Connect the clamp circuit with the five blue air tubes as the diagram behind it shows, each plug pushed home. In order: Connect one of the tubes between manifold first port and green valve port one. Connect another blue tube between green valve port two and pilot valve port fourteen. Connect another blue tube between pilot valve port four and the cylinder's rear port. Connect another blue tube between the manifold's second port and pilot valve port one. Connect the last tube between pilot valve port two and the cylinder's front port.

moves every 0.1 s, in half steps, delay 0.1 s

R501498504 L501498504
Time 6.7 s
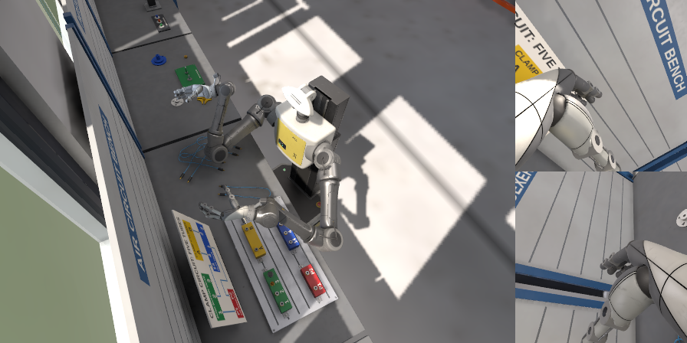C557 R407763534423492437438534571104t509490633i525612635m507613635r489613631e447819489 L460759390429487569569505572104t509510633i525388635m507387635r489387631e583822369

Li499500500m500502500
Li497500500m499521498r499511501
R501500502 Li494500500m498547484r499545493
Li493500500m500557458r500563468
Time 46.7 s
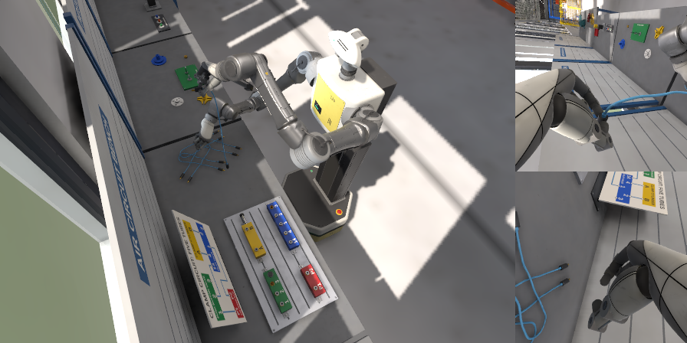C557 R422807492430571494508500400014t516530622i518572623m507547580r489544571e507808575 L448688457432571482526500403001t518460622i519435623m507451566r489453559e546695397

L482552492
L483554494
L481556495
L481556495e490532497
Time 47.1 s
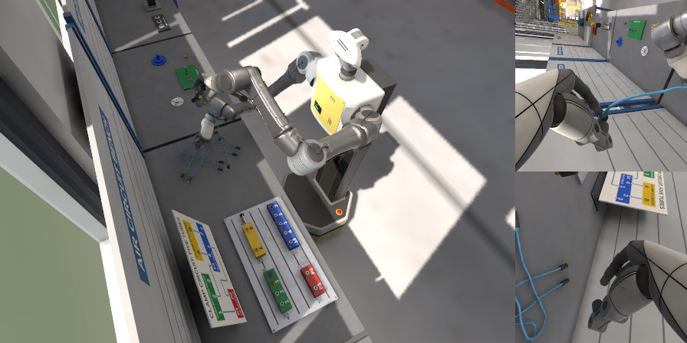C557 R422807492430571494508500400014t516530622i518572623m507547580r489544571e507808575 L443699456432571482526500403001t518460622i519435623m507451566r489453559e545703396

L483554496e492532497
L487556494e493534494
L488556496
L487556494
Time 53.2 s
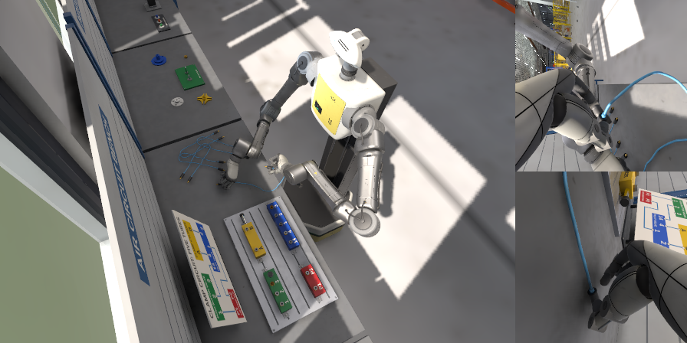C557 R454847456431571486519499402014t516530622i518572623m507547580r489544571e521818563 L518811457431571517476500403001t518460622i519434623m507451568r489454560e606762364

R498508501
R498502501
R499502503
hold
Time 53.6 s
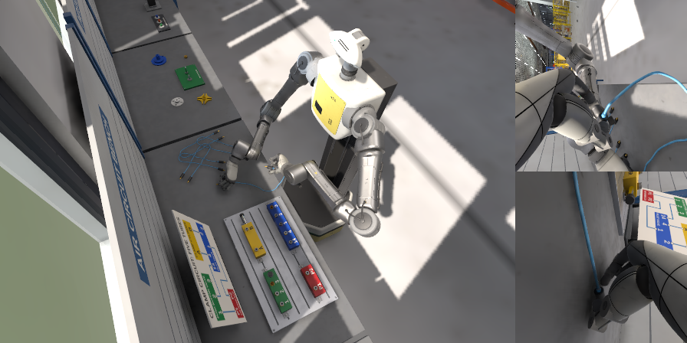C557 R453849455431571486519499402014t516530622i518572623m507547580r489544571e521818563 L518811457431571517476500403001t518460622i519434623m507451568r489454560e606762364

Ri500500501
Rt500501500
Rt500504501i500496501
hold
Rt501505500i501495500
Rt501506500i501495500
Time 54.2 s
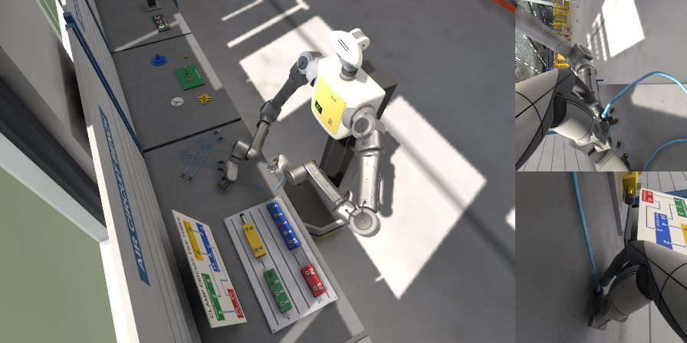C557 R453848455431571486519499402010t517533623i518570624m507547580r489544571e521818563 L518811457431571517476500403001t518460622i519434623m507451568r489454560e606762364

Ri501495500
Rt501505500i501495500
Rt501505500i501494500
Rt500501500
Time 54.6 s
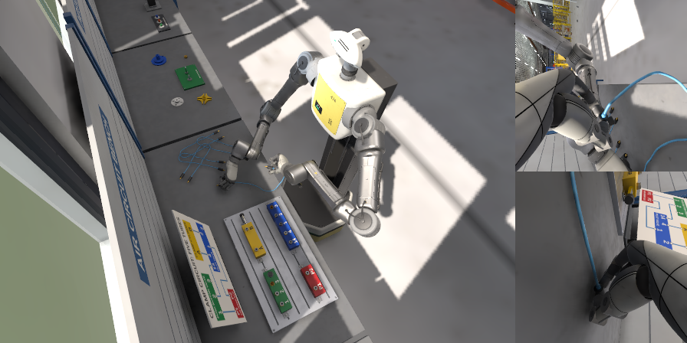C557 R453848455431571486519499402003t518538623i518567624m507547580r489544571e521818563 L518811457431571517476500403001t518460622i519434623m507451568r489454560e606762364

Rt501510496i502489495m500500498r500500499
R500506504502500499500t502520490i504480488m500500496r500500497
Rt503528485i506473482
Rt503527487i505475484m500500497r500500497
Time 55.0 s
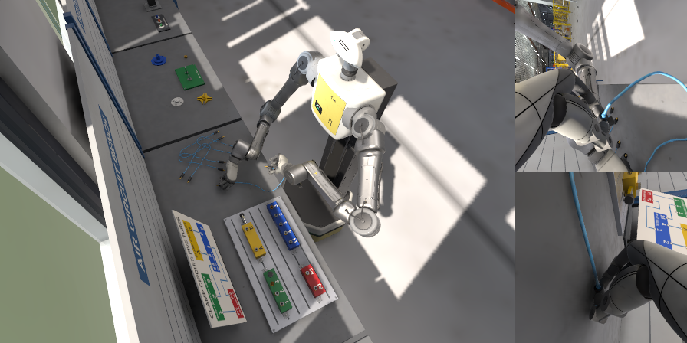C557 R453848455431571486519499402000t518540622i519565623m507547577r489544569e521818563 L518811457431571517476500403001t518460622i519434623m507451568r489454560e606762364

R501500504t503527487m500500497r500500497 L499498503
R501496504t503527487m500500497r500500497 L497498503499496496500
R500484504501502497500t503527486m500500497r500501497 L488494502498486490500
R498468505502506495500t503527486i505474484m500500497r500501497 L477488500497476482500
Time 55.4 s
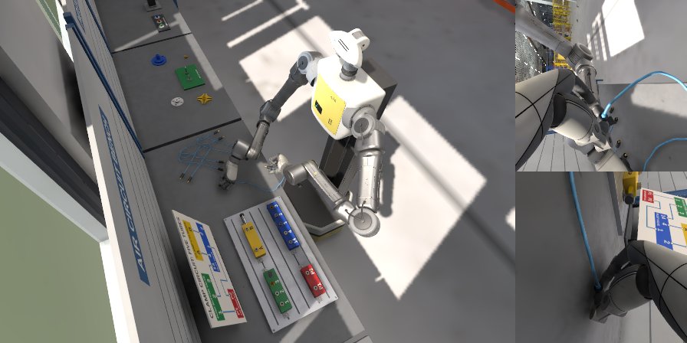C557 R453848455431571486519499402000t518540622i519565623m507547574r489544565e521818563 L517811457432572515479500402001t518460622i519434623m507451568r489454560e604764365

R495446504501514487500t502522490i503478488m500500497r500501497 L465484498496466474500
R491434505501522476500t502517493i503483492m500500497r500501497 L454480496498456467500
R488428507503532463500t501514495i502487494m500500497r500501497 L447478495500448461500t503487494i502512494
R481428507502540454500t501516493i500484491m500501497r500501498 L444476494504446460500t503484493i502515493
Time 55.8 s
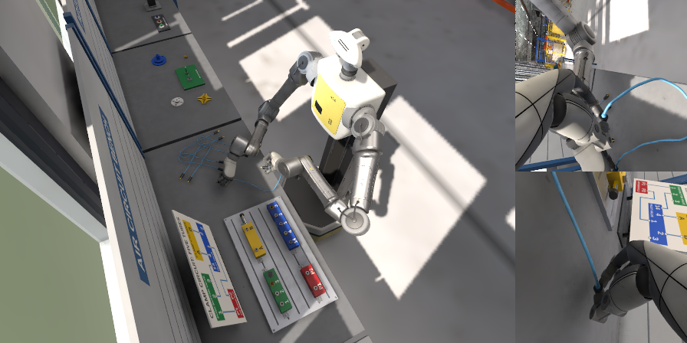C557 R452838457439579495507499400000t518540622i522565624m507547570r489545561e516815558 L510808455447585498505500400001t518460622i519434623m507451568r489454560e593768369

R478430510498544449500t502519492i500481490r500501499 L443478492508444460500t504481491i503517491
R477432513493546449500t503522490i504479488m500502499e455462455 L445478491513444461500t504478489i504519489
R476432516489546450500t503525488i503477486m500501500e455460466 L445478491515444462500t504476488i504522488
R473434519486546452500t504526486i501475483 L444478489518446463500t504477488i504521488
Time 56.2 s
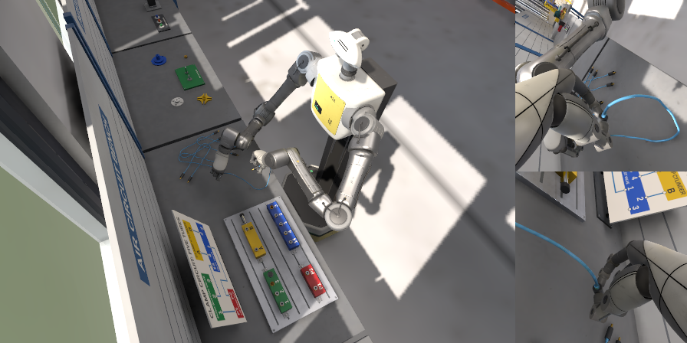C557 R448825459471596506476499403000t518540622i521565624m507549567r489547560e508808548 L499804453477597489543500410001t518460622i519435623m507451568r489454560e578767374

R473440523481546451500t504525487i504476485e468470478 L446480487523446465500t504480490i503519490
R471442524478546455500t503523489i504479488e466470496 L447480484526444468500t504479490i502520489
R468442527475546456500t503520491i504482490 L446480482530444473500t504480491i501519490
R468442529472546460500t502515494i502487494m500500499r500501499 L448480482532444477500t503484493i501515493m500500499r500499499
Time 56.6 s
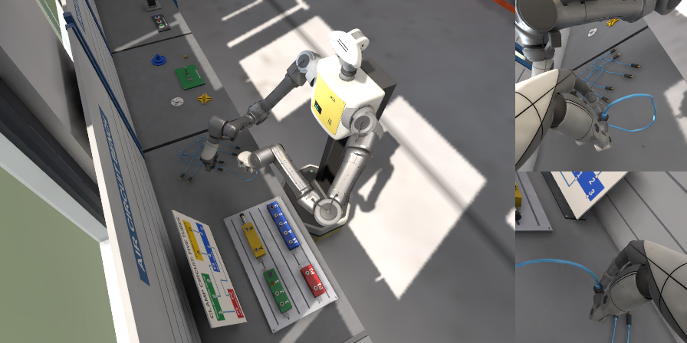C557 R444813463505600495445499416001t518540622i519564623m507549567r489547560e503803546 L488801450504600502575498433001t518460622i519435623m507451568r489454560e571766377

R470448533466546462500t502513495i502489495 L450484483535444480500t504481491i503517491
R470450533463546465500t502514494i502487494r499500500e496502519 L452484482536446482500t504479489i502520489
R471452535462546468500t502517493i503484492m500500501r500499501e501508525 L454484481537446486500t505476488i504522488m500500501r500501501
R469452538461544472500t502516493i503485492e510514515 L453484479539444489500t505474487i502525485
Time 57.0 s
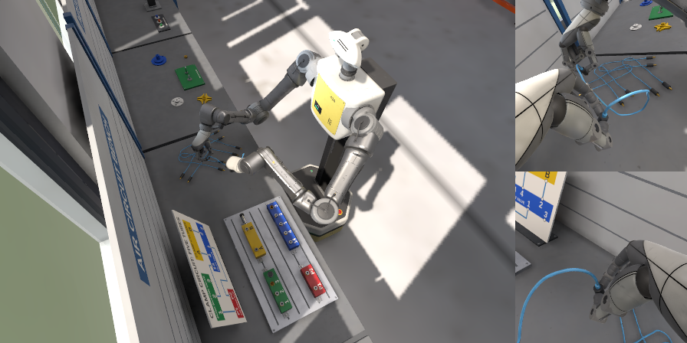C557 R438802468525591466421499439001t518540622i518565624m507549567r489547559e503804548 L478797447513594531594498467000t518459621i523435623m507451567r489453559e570770380

R474460533462540478500t502514494i502487493e514516520 L454486481541444495500
R480468527466534483500t502517493i503484492e515516522 L457486482540446499500t505473486i505524486
R486476520475524490500t503520491i504482490e513512512 L464486484537450501500
R492486512485514495500t502515494i503486493m500500499r500501500 L470490488531456503500
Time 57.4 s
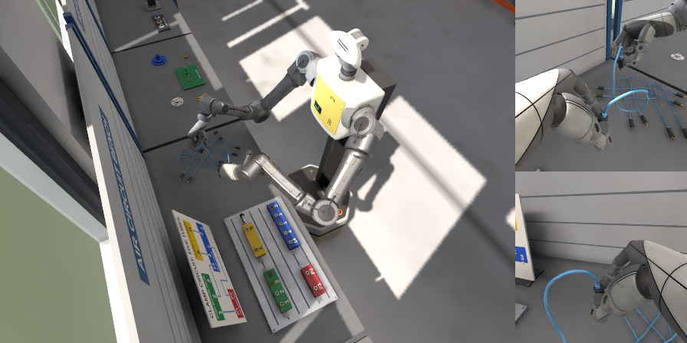C557 R432793473525574437407500463001t518540622i519565624m507549568r489546560e507808552 L468794445499580559600497505000t518459622i519435623m507451568r489454560e573779383

R498492505493508498500t502512495i500488494 L479492491521468505500
L488496496513480506500
Rm500500501 L496496500506490504500t505476487i504522487
L501498502503496501500t504481491i503518491m500500499r500499499
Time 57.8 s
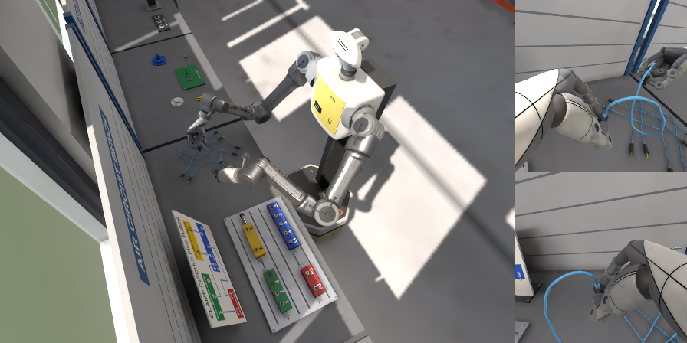C557 R431792474522571433405499468001t518540622i519565624m507549567r489547560e508808551 L463792443486572568597497523000t518459622i519434623m507451568r489454560e575785386

Lt504487493i502512494m500500498r500499498
Lt503488495i501510496m500500499r500499499
Lt504488495
Lt504488495m500500501r500500501
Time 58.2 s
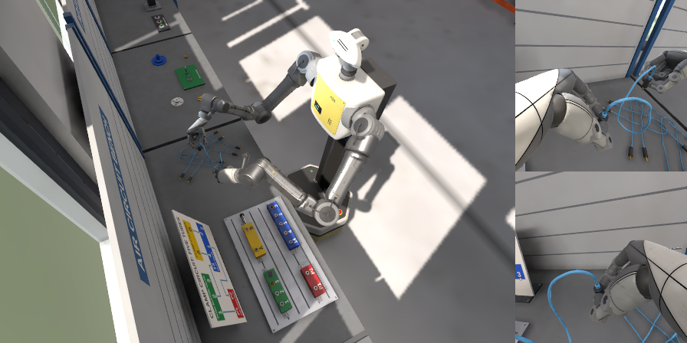C557 R432792474522571433405499467001t518540622i518565624m507549568r489547560e508808551 L463792443484571569597497525001t518460622i518434623m507451566r489453559e575786386

R503498501499500498500
hold
R502498499
hold
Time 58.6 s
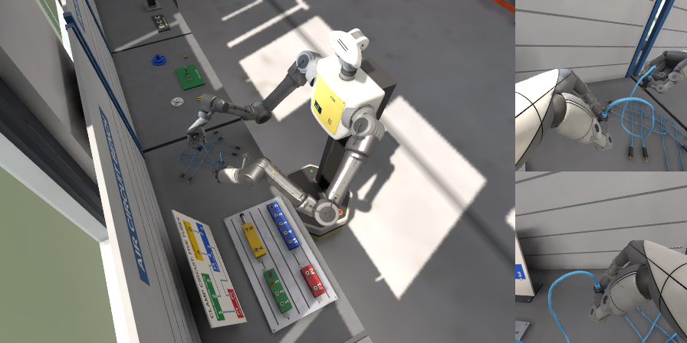C557 R432792474523570433405500467001t518540622i518565624m507549568r489547560e508808551 L463792443484571569597497525001t518460622i518434623m507451567r489453560e575786386

hold
hold
hold
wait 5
B500503504
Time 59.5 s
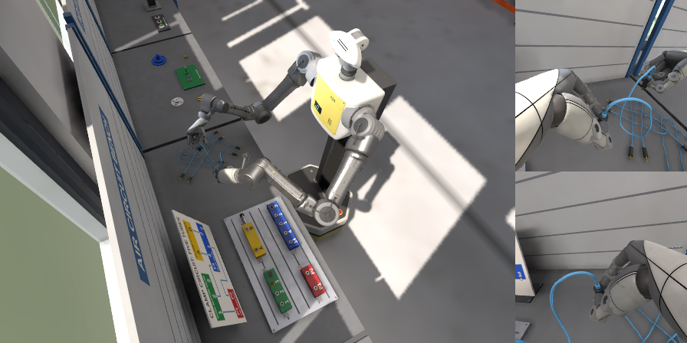C557 R432792474523570433405500467001t518540622i518565624m507549568r489547560e508808551 L463792443484571569597497525001t518459622i518434623m507451567r489453560e575786386

B501510513
B501521526
B501532540
B501542553
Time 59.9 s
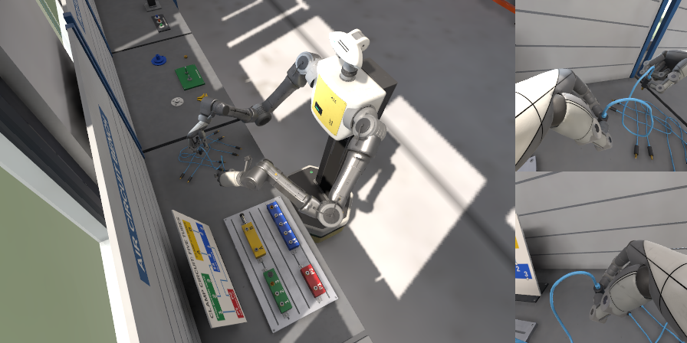C557 R435792461527570434407500463001t518540622i518565624m507549568r489547560e509808537 L468792432481571568595497530001t518459622i518434623m507451567r489453560e588785377

B502549562
R506496500501500502500 B501555570
B501559575
B500562580
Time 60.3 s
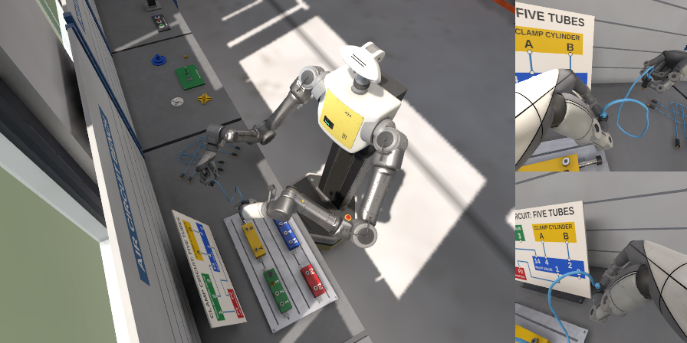C557 R459792410538570440416500446001t518540622i518565624m507549568r489547560e517808497 L496792387469571563588497547001t518459622i518434623m507451567r489453560e625786355

B500562580
B500560578
B501556573
B501551566
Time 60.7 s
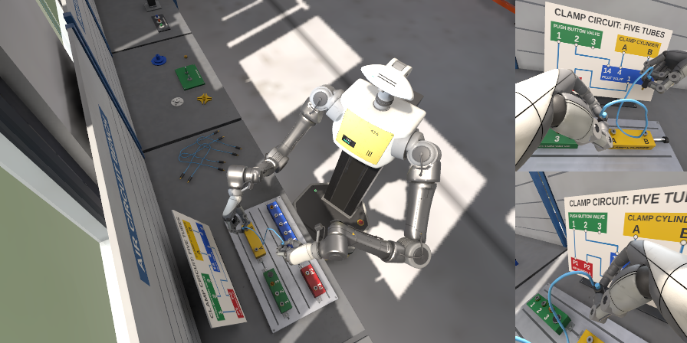C557 R499792356550571450430500429001t518540622i518565624m507549568r489547560e535808455 L540792342455570555576497565001t518459622i518434623m507451567r489453560e672786341

B501544556
B501535545
B501525532
B501514519
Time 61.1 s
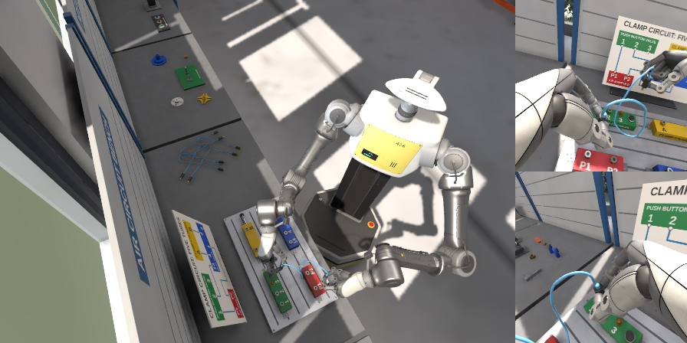C557 R533792325557571458442500419001t518540622i518565624m507549568r489547560e550808431 L575792318447570547565497576001t518459622i518434623m507451567r489453560e701786337

Lt503487494i502512494r500501500
Lt503488495i502511495
hold
Lt503488495
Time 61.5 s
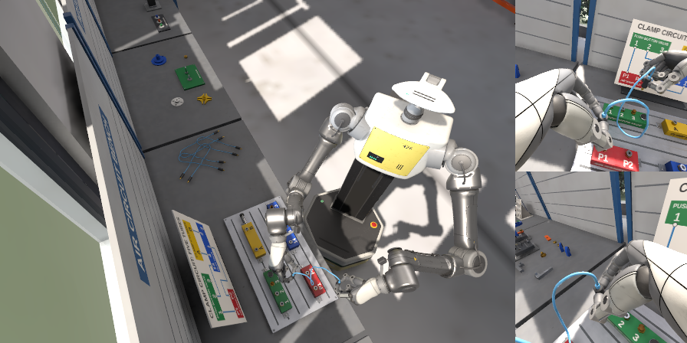C557 R536792322558570459443500418001t518540622i518565624m507549568r489547560e552808429 L579792316446571546563497578001t518459622i518434623m507451567r489453560e704786337

Lt503488495
hold
hold
hold
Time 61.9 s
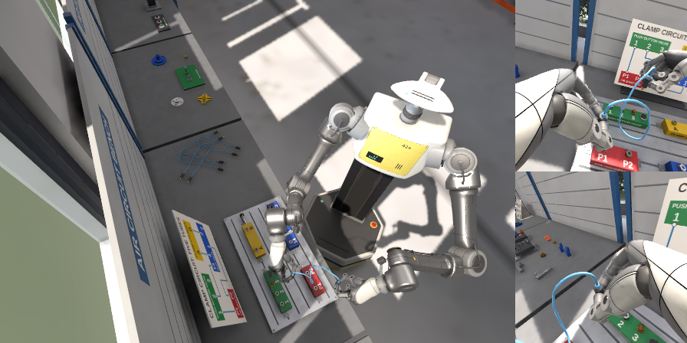C557 R537792322558571459443499418001t518540622i518565624m507549568r489547560e552808429 L580792316446571546563497578001t518459622i518434623m507451567r489454560e704786337

hold
hold
hold
hold
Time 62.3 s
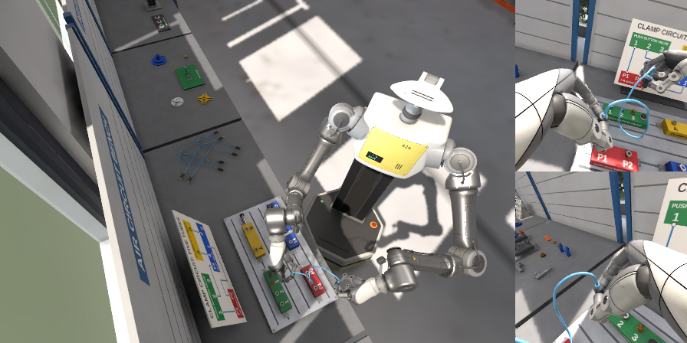C557 R536792322558570459443499418001t518540622i518565624m507549568r489547560e552808429 L580792316446571546563497578001t518460622i518434623m507451567r489454560e704786337

R498506494500498500500
R494516485500494500500
R489534472500490500500
R482550460500486500500
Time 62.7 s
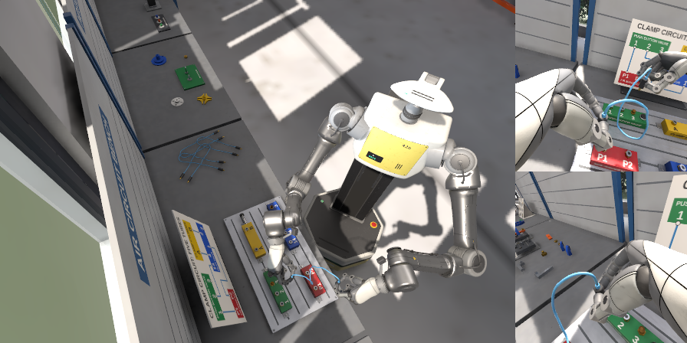C557 R535796319560570462447500415001t518540622i518565624m507549568r489547560e551807428 L580792316446571546563497578001t518460622i518434623m507451567r489454560e704786337

R479570450502482499500t502514494i503487494r500499500
R477586447502480499500t502517493i503484492
R479590452502480499500t502520491i503482490
R483586462500484500500t503522489i504479488
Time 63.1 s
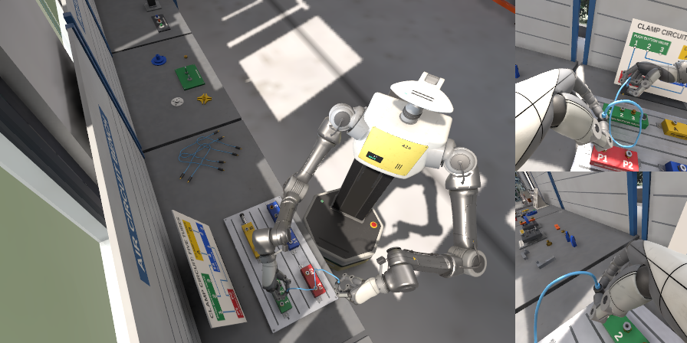C557 R531813308566570472460502409001t518540622i518565624m507549568r489546560e547800422 L579792316446571546563497578001t518460622i518434623m507451567r489454560e704786337

R488572475498488501500t503525487i505477486
R492556486499494503500t504527486i506475484
R496536495501498502500t504527486
R499520498t504527486
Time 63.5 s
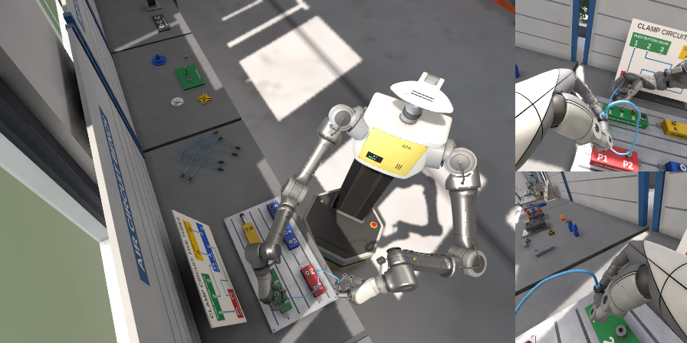C557 R529825304567570477465502406001t518540622i518565623m507549568r489546560e546796418 L579792316446571546563497578001t518460622i518434623m507451567r489454560e704786337

Rt503525487i505476486
Rt503520491i504481490m500500499r500501499
Rt502515494i503487494m500500498
Rt502513495i502488495m500500499
